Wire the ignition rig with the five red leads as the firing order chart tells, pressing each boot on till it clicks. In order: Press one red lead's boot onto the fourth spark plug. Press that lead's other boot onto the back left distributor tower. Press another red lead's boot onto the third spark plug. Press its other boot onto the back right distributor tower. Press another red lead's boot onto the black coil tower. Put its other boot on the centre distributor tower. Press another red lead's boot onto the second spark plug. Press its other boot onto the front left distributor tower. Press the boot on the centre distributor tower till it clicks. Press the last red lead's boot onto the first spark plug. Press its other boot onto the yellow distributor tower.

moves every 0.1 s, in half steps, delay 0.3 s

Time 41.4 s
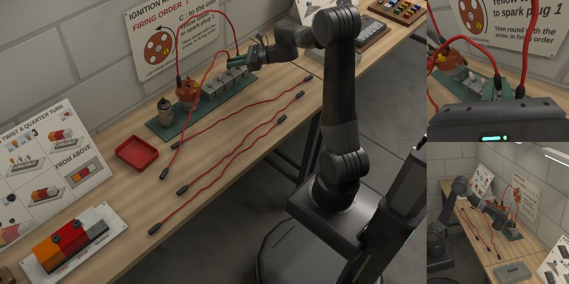C551 R506755559409536519520500598015e579665486

R501536496
R501522496
R501510496
R501502496
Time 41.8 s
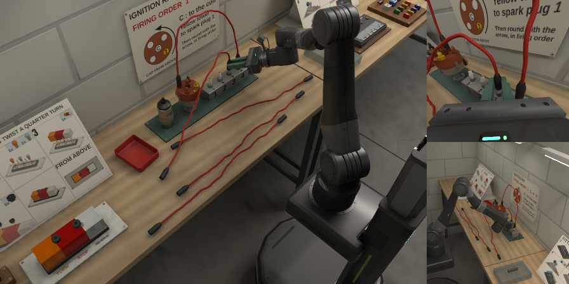C551 R507757559408533519520499598015e579666489

R502496497
R502494497498500496500
hold
R504494495
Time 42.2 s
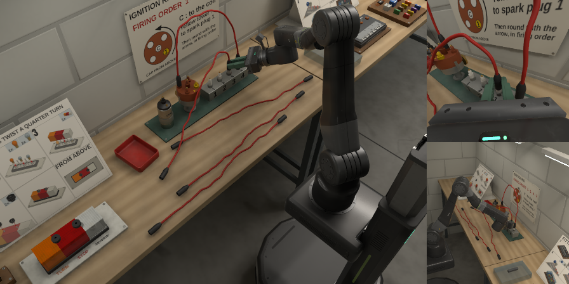C551 R506757559409536519520500598015e579665487

hold
R504494495500500500510
hold
hold
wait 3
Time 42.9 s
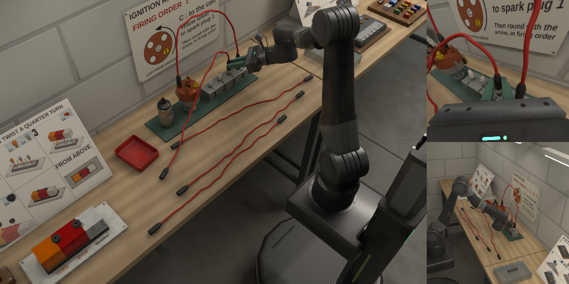C551 R506757559409538518520500598015e579665486

R501498498
R518490494
R535482485497502498500
R536482470488510493500
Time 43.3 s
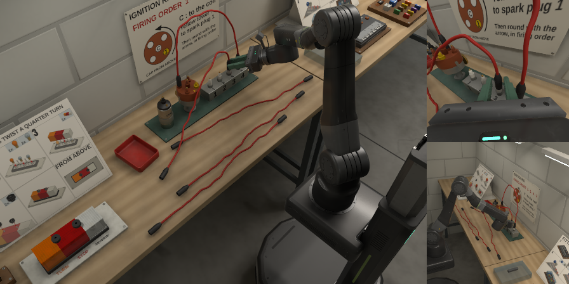C551 R507756559409538518520500598025e579665486

R525490459479516488513
R514496447474518484500
R510496442471520485500
R506496441473522486500
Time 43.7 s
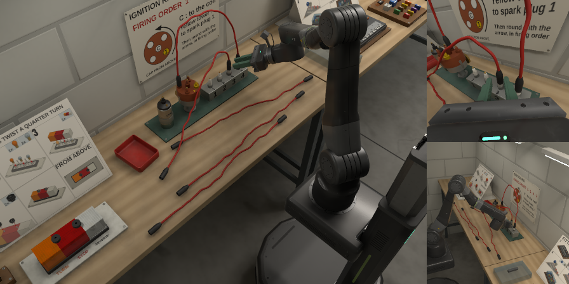C551 R512754557410540519522502598025e582662480

R500498439473522486500
R494500437471520485500
R489502437471520485500
R484502436473522486500
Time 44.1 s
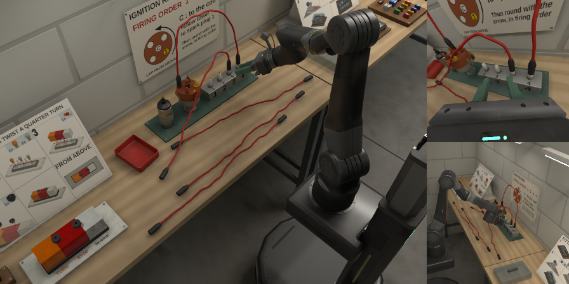C551 R515753546418553522537518591038e584656465

R478502434472522488500
R471502434472522488500
R465506431472522488500
R461506430472522488500
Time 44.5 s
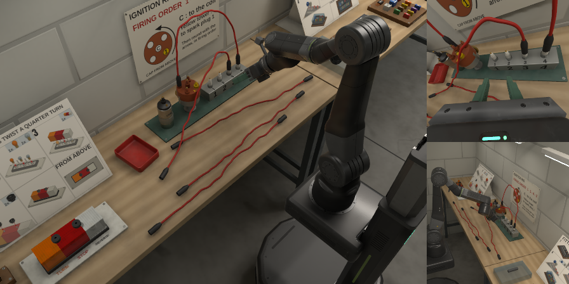C551 R513753530430568522556532576038e586653452

R456508430472524488500
R450508427473524486500
R443510427473524486500
R438510427472524488500
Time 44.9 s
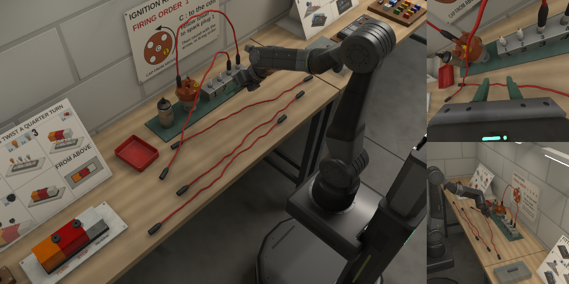C551 R506754515441579517571541558038e587653446

R436512426472524488500
R432512425472524488500
R429512426474524487500
R429514426474524487500
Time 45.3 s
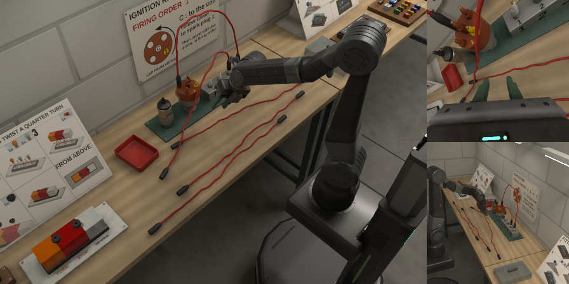C551 R493756499453588509584542535038e582653445

R429514426474524487500
R432514428473524486500
R435514428473524486500
R440516431474524487500
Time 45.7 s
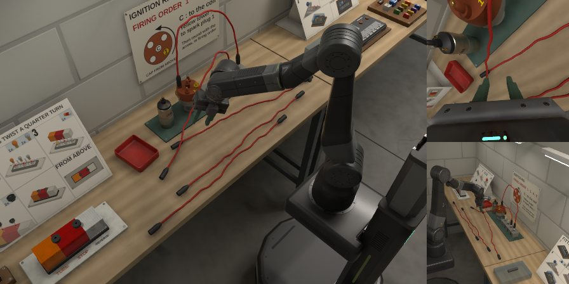C551 R478759482463593499592537511038e569656446

R444516432474524487500
R451514436474522484500
R458514441474522484500
R469516449476522486500
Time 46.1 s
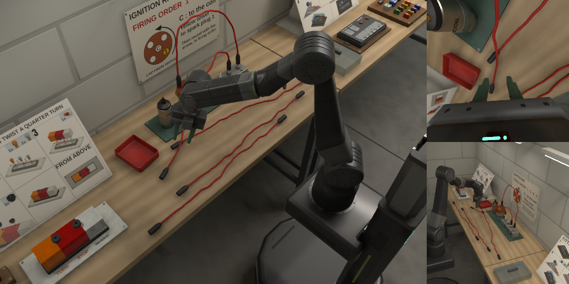C551 R463763466473595487596526487038e554660445

R480516458480518487500
R490512474483514489500
R497508488488510493500
R501502496
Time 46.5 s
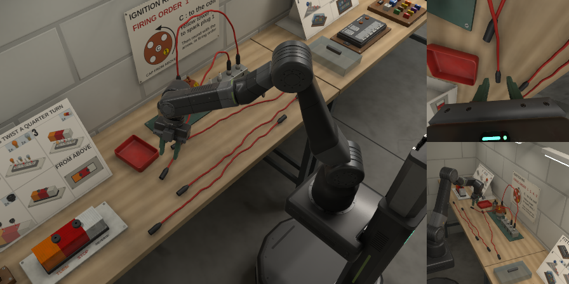C551 R453767452481594473594509466038e542666444

hold
R503498500500500500500
hold
R502502501
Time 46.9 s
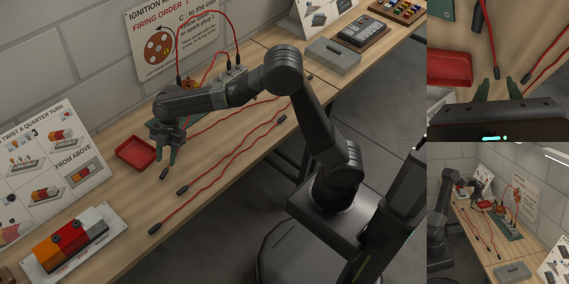C551 R451769449485593466591500459038e538669445

R499514494
R497528490
R496536486
R496536486499498502500
R497532488
